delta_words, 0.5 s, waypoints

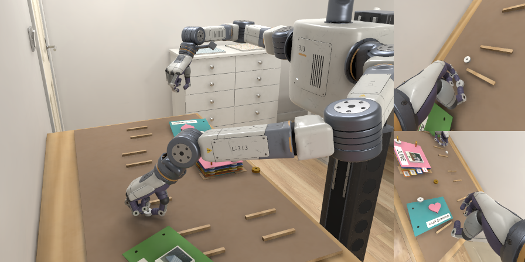R -66 371 1279, -1 100 0, -58 -1 -81, 19, tips 17 23 107, 17 71 107, 6 43 74, -10 40 66, -22 39 59. L -125 507 689, 0 100 0, 99 0 -17, 7, tips 18 -31 106, 18 -62 108, 6 -43 65, -10 -41 58, -21 -40 52. Base. Camera 518, -1 39 92, 100 2 0

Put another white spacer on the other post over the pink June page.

R right 0 open 1t500500500i500500500m500500500r500500500l500500500 L right 49 up 44 away 61 close 7t500498499i501506498m500499500r499498499l500500500 B500500500
